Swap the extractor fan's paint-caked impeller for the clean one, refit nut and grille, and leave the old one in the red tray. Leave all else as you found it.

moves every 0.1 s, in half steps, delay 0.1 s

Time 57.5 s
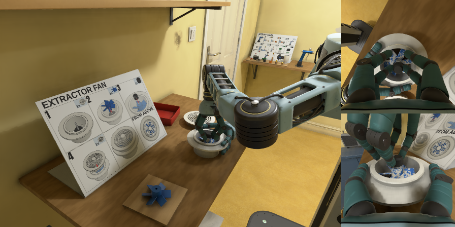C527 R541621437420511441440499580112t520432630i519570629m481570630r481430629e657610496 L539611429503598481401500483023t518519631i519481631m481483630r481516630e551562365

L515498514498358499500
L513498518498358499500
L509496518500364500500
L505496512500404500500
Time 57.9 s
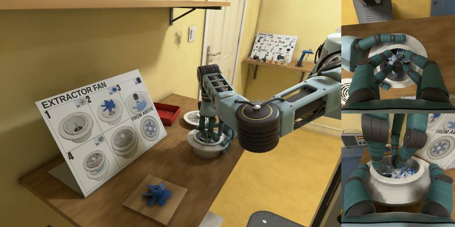C527 R541621437420511441440499580112t520432630i519570629m481570630r481430629e657610496 L542611431516598490448500415023t518519631i519481631m481483630r481517630e552564364

hold
L501498503500484500500
L502498501
hold
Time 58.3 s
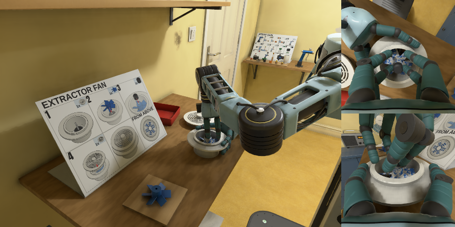C527 R541621437420511441440499580112t520432630i519570629m481570630r481430629e657610496 L543611433519598497488500401023t518519631i519481631m481483630r481516630e553564362

hold
Lm500509497r500490497
L500496500500508500500m500499500r500499500
L498498495502548501500t500502500i500498500m500498500r500502500
L496498489502592501500t500505500i500495500m500496500r500504500
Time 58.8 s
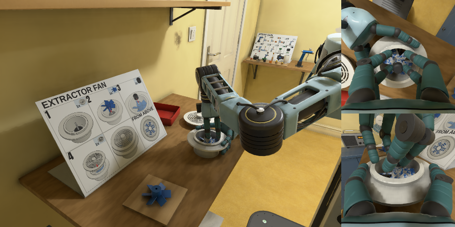C527 R541621437420511441440499580112t520432630i519570629m481570630r481430629e657610496 L543611433519598497484500401023t518519631i519481631m481481631r481518631e553564362

L494498486500626500500t500506500i500495500m500494500r500507500
L491498487500638500500i500496500m500494500r500507500e488488516
L487500489500642500500m500496500r500505500
L485500490500642500500r500502500
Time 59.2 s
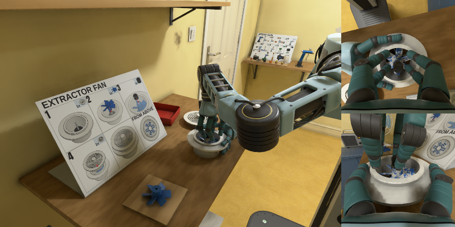C527 R541621437420511441440499580112t520432630i519570629m481570630r481430629e657610496 L541611430511598485416501445034t518526631i519475631m481475631r481525631e551563365

L483498494499642502500i500499500
L483498498499642502500
L483498503499642502500
L483500507500642500500
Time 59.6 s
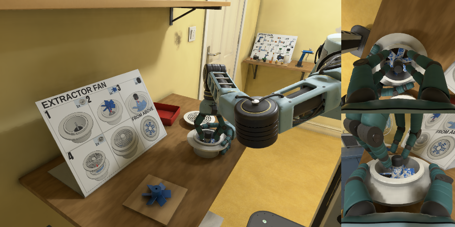C527 R541621437420511441440499580112t520432630i519570629m481570630r481430629e657610496 L538611429497598482401500517035t518526631i519475631m481475631r481525631e551561365

L486500511500644500500
L488498514500644500500
L492498516502642501500
L496498518502642501500
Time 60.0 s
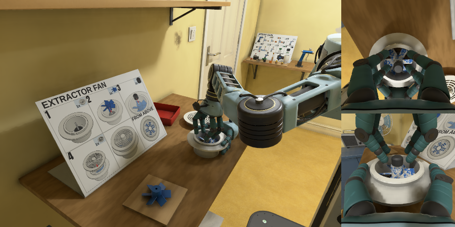C527 R541621437420511441440499580112t520432630i519570629m481570630r481430629e657610496 L535610432484598490449500586035t518526631i519475631m481475631r481525631e552559362

L497500519502642501500
L502498519500642500500e512480472
L506498519500642500500e511480474
L512498517502642501500
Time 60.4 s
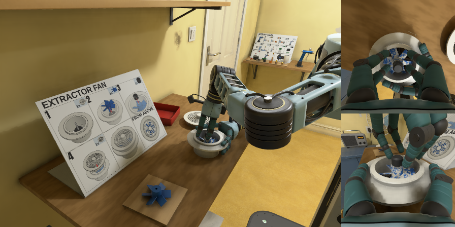C527 R541621437420511441440499580112t520432630i519570629m481570630r481430629e657610496 L534610435482598505531500595035t518526631i519475631m481475631r481525631e554557357

L515500514502642501500
L516500512503644499500
L516498508501644498500
L518498504501644498500
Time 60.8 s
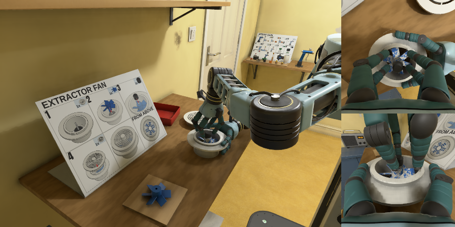C527 R541621437420511441440499580112t520432630i519570629m481570630r481430629e657610496 L537610438493598517592500538035t518526631i519474631m481475631r481525631e555554354

L520498501502642501500
L520498496502642501500
L520498492502642501500
L516498490501634498500e488500521
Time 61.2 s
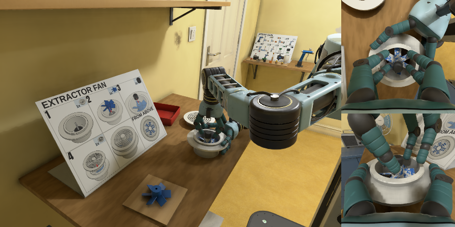C527 R541621437420511441440499580112t520432630i519570629m481570630r481430629e657610496 L540610438508598517589500455035t518526631i519475631m481475631r481525631e555554354

L512500493501596498500e489498517
hold
L503500499
hold
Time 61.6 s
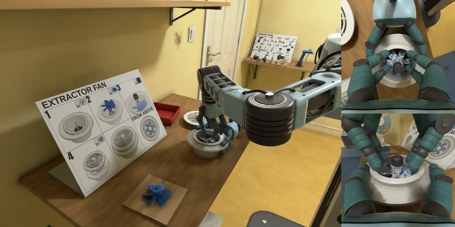C527 R541621437420511441440499580112t520432630i519570629m481570630r481430629e657610496 L542610436516598511555500416035t518526631i519475631m481475631r481525631e553554357

hold
L502500501499500502500
hold
hold
hold
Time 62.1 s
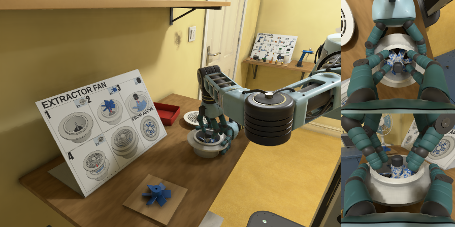C527 R541621437420511441440499580112t520432630i519570629m481570630r481430629e657610496 L542610436516598511554500416035t518526631i519475631m481475631r481525631e553554357

hold
Lt501494500i500506500m500509500r500491500
Lm500517496r500483496
Lt500495500m500519494r500481494
Lt500498500m500502500r500481492
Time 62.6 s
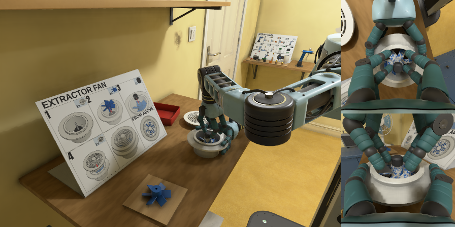C527 R541621437420511441440499580112t520432630i519570629m481570630r481430629e657610496 L542610436516598510554500416026t519521631i519479631m481482630r481517630e553554357

Lm500515496r500481492
L500498500
Lm500517495r500483493
hold
Lm500516495
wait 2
L496500504500452500500
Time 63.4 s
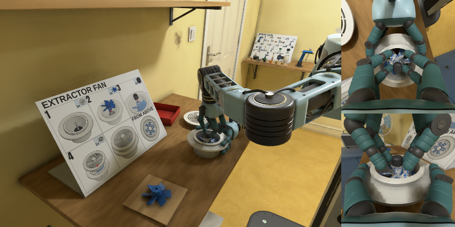C527 R541621437420511441440499580112t520432630i519571629m481570630r481430629e657610496 L542610436516598511555500416023t519520631i519480631m481482631r481516630e553554357

L491500509500406500500
L486500511500372500500
L484500510500360500500
L482500505500356500500
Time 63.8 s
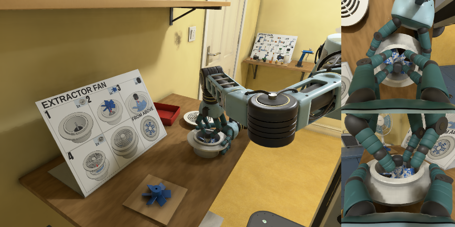C527 R541621437420511441440499580112t520432630i519571629m481570630r481430629e657610496 L541610437510598516585500447023t519520631i519480631m481482632r481516630e554554355

L482500500500356500500
L482498496500358500500
L484500492500358500500
L486500488500358500500e494498508
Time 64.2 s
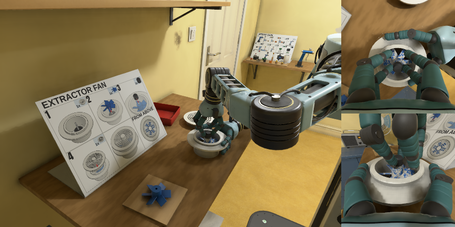C527 R541621437420511441440499580112t520432630i519570629m481570630r481430629e657610496 L537610438493598517592500540023t519520631i519480631m481482632r481516630e555555354

L487500485499356502500e490502515
L493498483499358502500
L496500480499358502500
L501500480500358500500
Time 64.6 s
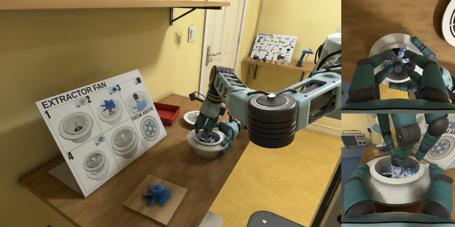C527 R541621437420511441440499580112t520432630i519570629m481570630r481430629e657610496 L534610435482598506530500595023t519520631i519480631m481482632r481516630e554556357

L505500480500356500500
L510500480498356499500
L513500482498358499500
L516500486498358499500
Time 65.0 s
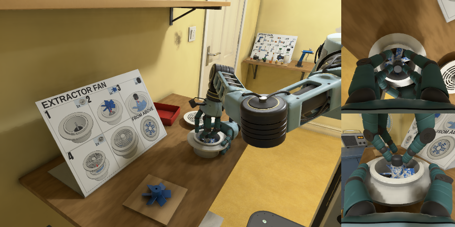C527 R541621437420511441440499580112t520432630i519570629m481570630r481430629e657610496 L534610432483598493456499590023t519520631i519480631m481482632r481516630e552558360

L519500489498358499500e492512525
L521498495498358499500e494512521
L521498497498358499500e496508512
L521500502498358499500
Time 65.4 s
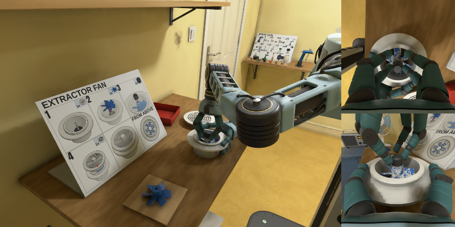C527 R541621437420511441440499580112t520432630i519570629m481570630r481430629e657610496 L537610429495598483403500526023t519520631i519480631m481482632r481516630e551560364

L521500506498358499500
L520500510498358499500
L516498512498356499500
L513500515500356500500
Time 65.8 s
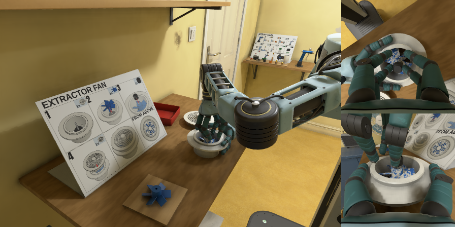C527 R541621437420511441440499580112t520432630i519570629m481570630r481430629e657610496 L541610430510598484417500444023t519520631i519480631m481482632r481516630e551562365

L510498516500366500500
L507496512501406498500
L503492508501450498500
hold
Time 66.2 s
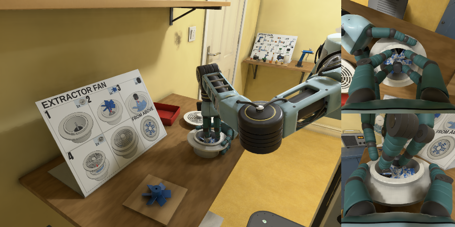C527 R541621437420511441440499580112t520432630i519570629m481570630r481430629e657610496 L543610433518598496480500402023t519520631i519480631m481482632r481516630e553563362

hold
hold
hold
L495478497505524503500
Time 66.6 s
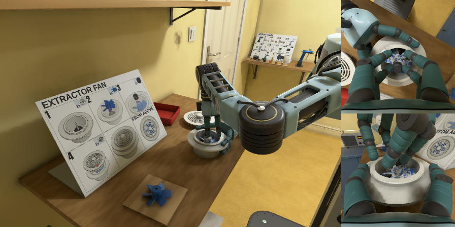C527 R541621437420511441440499580112t520432630i519570629m481570630r481430629e657610496 L543609433519598498488500401023t519520631i519480631m481482632r481516630e553563362

L486458493508550506500
L468450484513582509500
L451458478517604511500
L438472472517618511500
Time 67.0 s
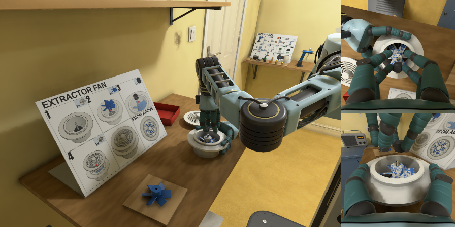C527 R541621437420511441440499580112t520432630i519570629m481570630r481430629e657610496 L539603432515599498457505410023t519520631i519480631m481482632r481516630e553561361

L433486469516622512500
L429498467513624513500
L429508467510624516500
L431516468507624517500
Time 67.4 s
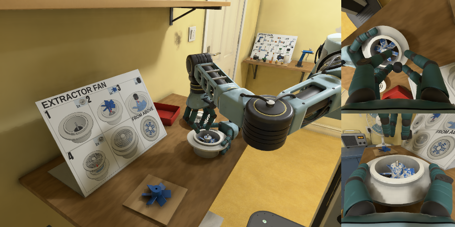C527 R541621437420511441440499580112t520432630i519570629m481570630r481430629e657610496 L527601426507600500407507463023t519520631i519480631m481482632r481515630e553558358

L431524468505624516500
L433530469503624517500
L436538471500624518500
L440544473497624519500
